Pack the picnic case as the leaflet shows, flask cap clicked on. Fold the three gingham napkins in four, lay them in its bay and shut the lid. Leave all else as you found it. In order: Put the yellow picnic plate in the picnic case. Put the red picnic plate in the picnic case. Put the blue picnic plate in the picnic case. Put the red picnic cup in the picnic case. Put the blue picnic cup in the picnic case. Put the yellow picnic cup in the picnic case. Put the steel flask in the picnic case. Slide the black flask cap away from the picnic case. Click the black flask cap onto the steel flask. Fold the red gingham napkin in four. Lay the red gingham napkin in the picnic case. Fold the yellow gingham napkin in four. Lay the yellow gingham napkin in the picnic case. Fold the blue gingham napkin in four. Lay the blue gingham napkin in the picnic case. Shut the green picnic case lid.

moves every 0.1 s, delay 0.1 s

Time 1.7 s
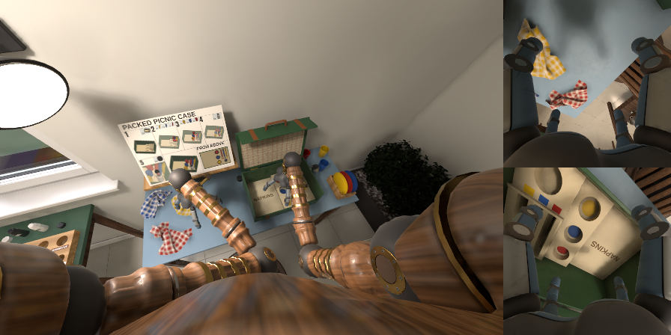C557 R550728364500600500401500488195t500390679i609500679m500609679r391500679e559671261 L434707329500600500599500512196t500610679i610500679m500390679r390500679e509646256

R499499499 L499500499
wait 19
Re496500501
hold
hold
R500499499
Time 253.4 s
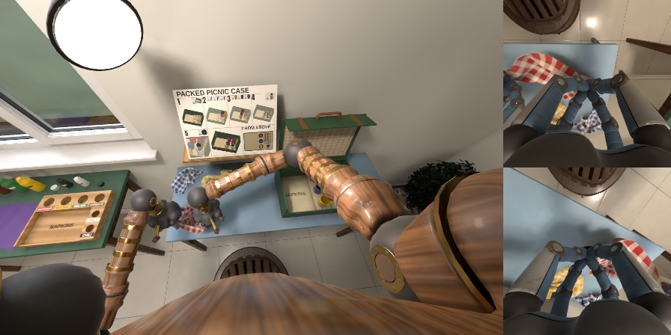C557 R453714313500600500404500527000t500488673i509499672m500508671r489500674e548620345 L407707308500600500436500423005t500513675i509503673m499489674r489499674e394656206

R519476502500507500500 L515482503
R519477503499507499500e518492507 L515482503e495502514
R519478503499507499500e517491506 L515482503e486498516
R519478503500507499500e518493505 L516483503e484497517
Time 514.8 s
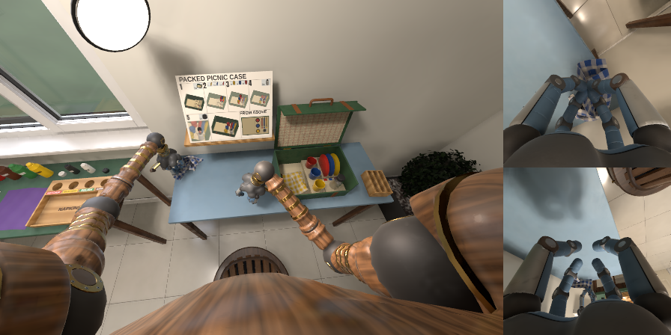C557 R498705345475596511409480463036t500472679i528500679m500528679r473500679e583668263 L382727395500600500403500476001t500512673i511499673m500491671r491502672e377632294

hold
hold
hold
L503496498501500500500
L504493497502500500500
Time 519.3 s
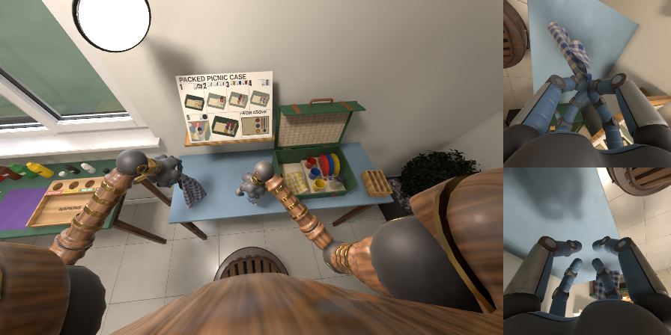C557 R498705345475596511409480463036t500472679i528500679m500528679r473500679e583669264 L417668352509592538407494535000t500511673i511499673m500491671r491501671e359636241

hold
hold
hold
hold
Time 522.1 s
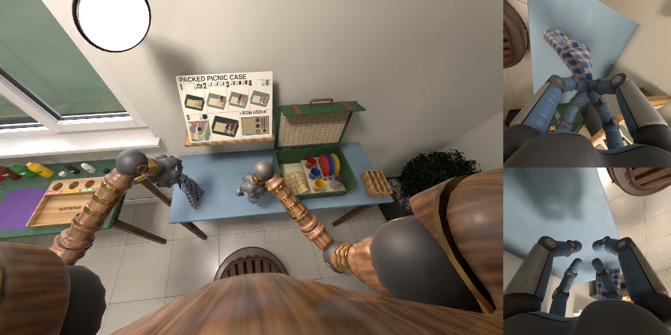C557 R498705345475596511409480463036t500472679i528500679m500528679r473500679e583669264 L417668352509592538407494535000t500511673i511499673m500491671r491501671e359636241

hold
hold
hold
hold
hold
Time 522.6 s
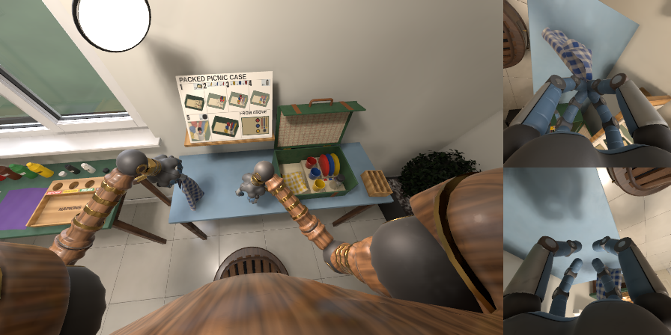C557 R498705345475596511409480463036t500472679i528500679m500528679r473500679e583669264 L417668352509592538407494535000t500511673i511499673m500491671r491501671e359636241

hold
hold
hold
hold
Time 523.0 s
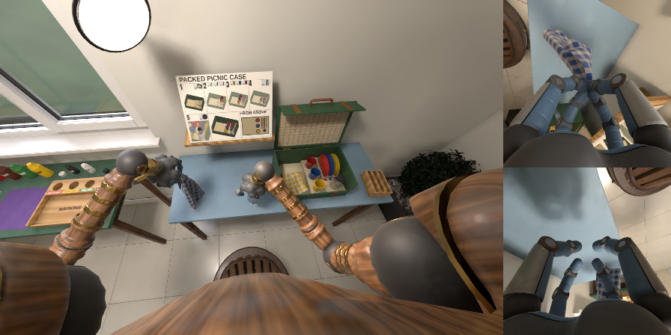C557 R498705345475596511409480463036t500472679i528500679m500528679r473500679e583669264 L417668352509592538407494535000t500511673i511499673m500491671r491501671e359636241

hold
hold
hold
hold
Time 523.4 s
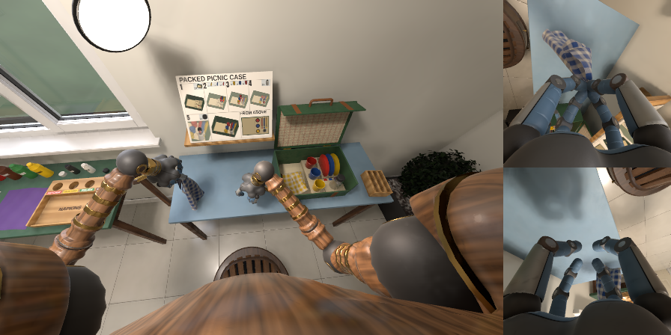C557 R498705345475596511409480463036t500472679i528500679m500528679r473500679e583669264 L417668352509592538407494535000t500511673i511499673m500491671r491501671e359636241

R502499498 L502500499501501501500
R503499498 L503501500501502502500
R504499498500501500500 L504502500500503502500
R505499497 L504504500500504502500
R506499497500501501500 L504505500500505502500
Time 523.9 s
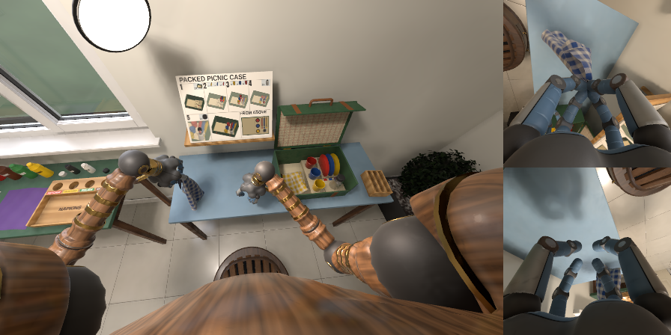C557 R499705345475596511409480464036t500472679i528500679m500528679r473500679e584668264 L418669352508592538408492538000t500511673i511499673m500491671r491501671e359635242

R506499496 L505506500500506503500
R508499496500502500500 L507508501500507503500
R508498496500502500500 L508509501500508504500
R508498495500502501500 L508510501500508504500
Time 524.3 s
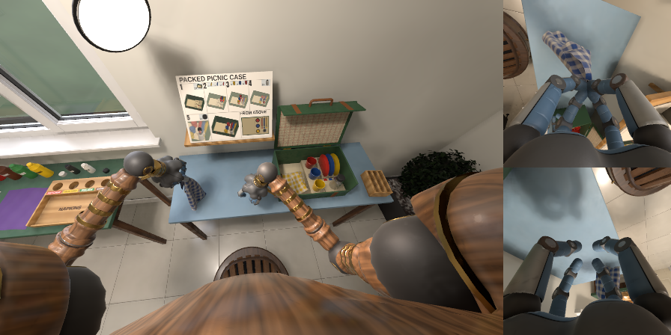C557 R501705344475596511408480465036t500472679i528500679m500528679r473500679e588667263 L419672353507592537411489545000t500511673i511499673m500492671r491501671e358634243

R509498495 L510511502500508503500
R509498495500502500500 L513512502500508503500e502502511
R508498495500502500500 L515513502499507503500
R509499495500502500500 L517514502499506502500
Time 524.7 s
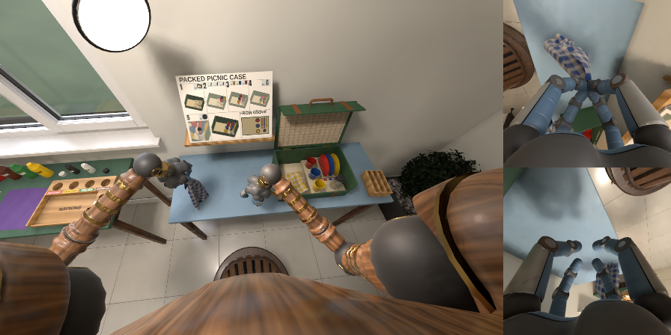C557 R504704342475596512407480469036t500472679i528500679m500528679r473500679e593666262 L423678354507593536419484557000t500511673i511499673m500492671r491501671e357632247

R509499495 L518515502499505502500
R508498495500502501500 L520516502499505502500
R509498496 L521517502499505502500
R509499495500501500500 L521517502499505502500
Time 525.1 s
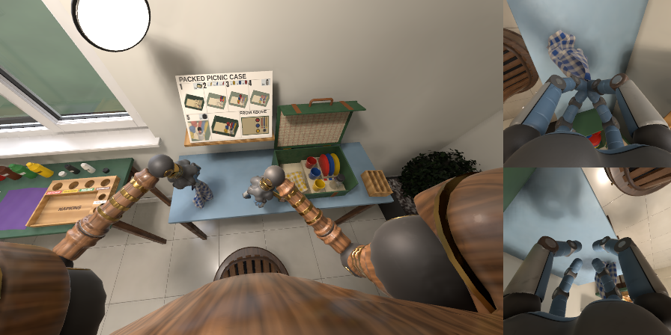C557 R507703340475596513407479471036t500472679i528500679m500528679r473500679e597665261 L431685355507594534425483564000t500511673i511500673m500492671r491501671e359634253

R508499495500502500500 L521516503499505502500
R508498495500502501500 L520516503498504502500e512508516
R508498495500502501500 L521517502498504501500
R509499495 L521517502499505501500
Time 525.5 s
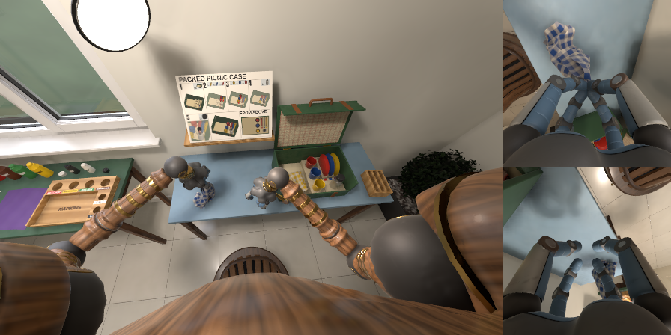C557 R511703338474596514406479474036t500472679i528500679m500528679r473500679e602663259 L440693357506595531430482569000t500511673i511500673m500492671r491501671e363637261

R509499495500501501500 L521517502499505502500
R508498495500502501500 L521517503499504502500
R508498495 L521516503499504501500
R508498495499502500500 L520515502498504501500
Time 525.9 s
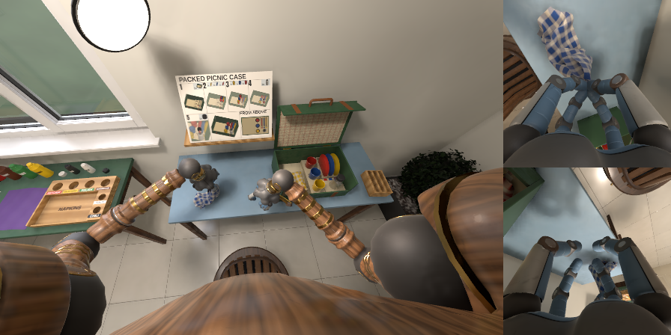C557 R514702336474595515406478476036t500472679i528500679m500528679r473500679e606661257 L448700358506596528435482574000t500511673i511500673m500492671r491501671e368639268

R508498496499502501500e509496498 L520516502498503501500
R508499496500501501500 L521516503498502500500
R508499495500501501500 L522515503498501499500e519510511
R508498495500502501500 L522515502498501500500e519510510
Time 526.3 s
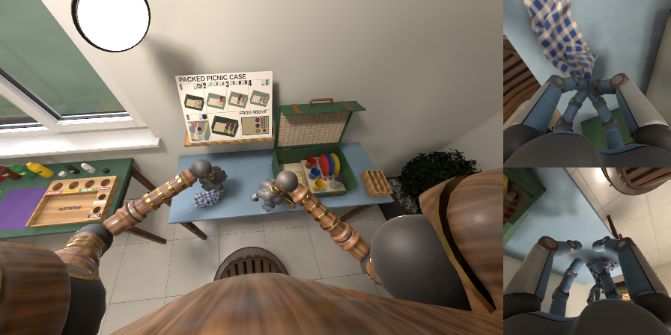C557 R518702335473595515405477479036t500472679i528500679m500528679r473500679e611659255 L458709359506597524439484578000t500511673i511500673m500492671r491501671e375642274

R508498494 L521515502498501500500
R508498495500502500500 L521514503498500499500
R507498496500502501500 L522515502498500499500
R507499495500501501500 L521515502498500499500
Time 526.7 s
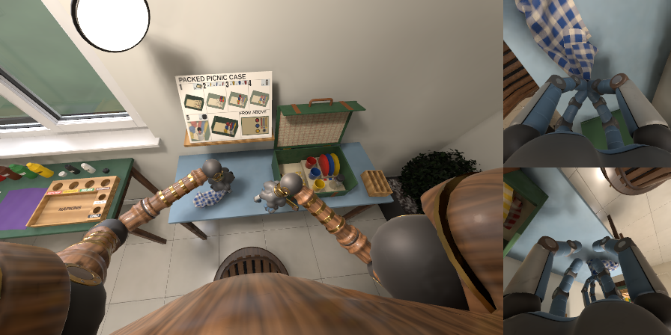C557 R521701333473595516405476481036t500472679i528500679m500528679r473500679e614658252 L467716361507598520440488579000t500511673i511500673m500492671r491501671e383646279

R508499494500501501500 L521515503498501499500
R507498495500502501500 L521515502498501499500
R507498495 L521515503498500500500
R508498495500501501500 L521515502498500500500
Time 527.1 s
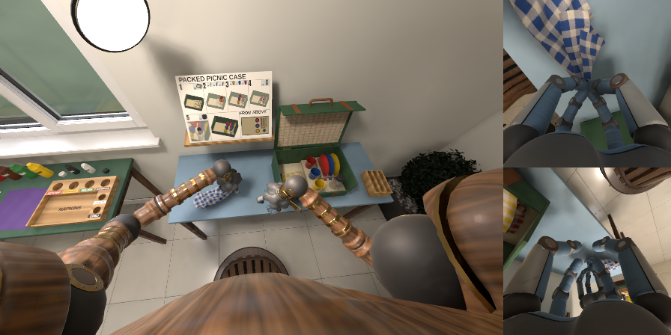C557 R524701331472595516405474484036t500472679i528500679m500528679r473500679e618655249 L477723362508598516441492580000t500511673i511500673m500492671r491501671e391648284

R507499495500502501500 L521514502498501499500
R506499495 L518513502498501499500
R506499496500501500500 L515511502498500499500
R505498497 L513509501
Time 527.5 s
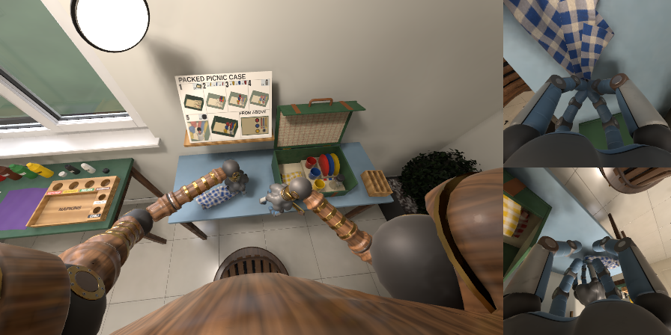C557 R527700329471594517405473486036t500472679i528500679m500528679r473500679e621653246 L485729363509599512441495581000t500511673i511500673m500492671r491501671e399650289

R503498497500501501500 L511507501499500500500
R502499497 L508505500
L505504500500500499500
hold
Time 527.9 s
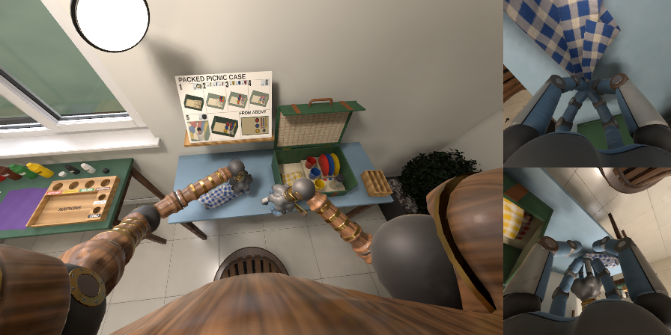C557 R529700328471594517405473487036t500472679i528500679m500528679r473500679e622652244 L491733364509599510441497581000t500511673i511500673m500492671r491501671e404650292

R500499499 L500500499
hold
hold
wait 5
R497499498 L499499499
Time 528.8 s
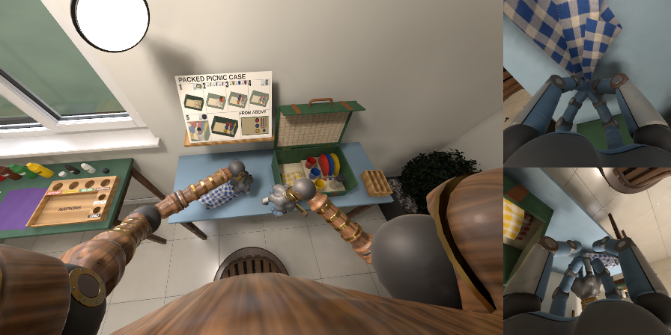C557 R529700328471594517405473487036t500472679i528500679m500528679r473500679e623652244 L492734364510599510441498581000t500511673i511500673m500492671r491501671e405650292

L498499499
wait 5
Lt500483488i471500477m500526480r525499480
Lt500483489i472500479m500525482r524499482
Lt500486491i475500482m500522485r521498485
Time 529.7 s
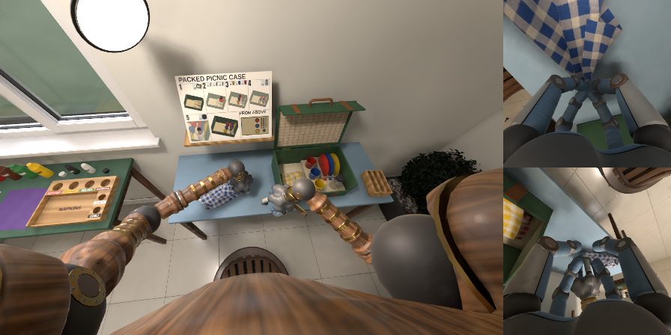C557 R529700328471594517405473487036t500472679i528500679m500528679r473500679e622652244 L492734364510599510441498581000t500511673i511500673m500492671r491502671e404650292

Lt500495497i488500493m500509495r509498495
Lt500508503i506500502m500491504r492498504
Lt500512505i512500504m500485506r486499506
Lt500512505i513500505m500486506r487499506
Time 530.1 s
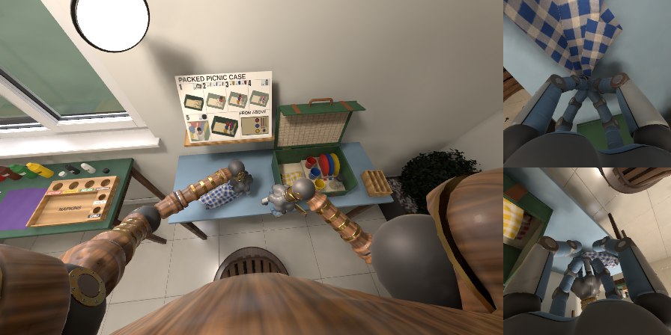C557 R529700328471594517405473487036t500472679i528500679m500528679r473500679e622652244 L492734364510599510441498581008t500516675i513500675m500488674r487501674e405650292

Lt500506503i508500504
L499497499t500502501i504500502m500496502r496500502
L499492500500499501500m500498500
L498486500500497501500i501500500
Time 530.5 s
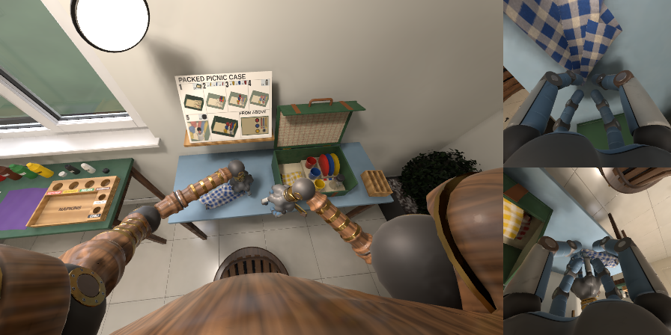C557 R529700328471594517405473487036t500472679i528500679m500528679r473500679e622652244 L491734364510599510441498581029t500524679i524500679m500477679r477500679e404650292

L497482500499496500500
L495482501499493500500t500503500i503500500m500496500r496500500
L492485503499490500500
L490489504499487499500
